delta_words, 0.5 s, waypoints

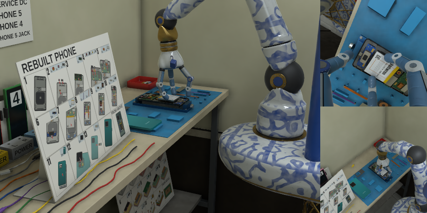R 48 424 1460, 12 99 -7, -90 14 41, 65, tips 0 -52 147, 30 15 148, -32 14 149. Base. Camera 477, 0 31 95, 100 0 0

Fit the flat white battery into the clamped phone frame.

R left 1 down 15 away 1 tipaway 0 close 16t500500500i489497497m511497498 B500500500
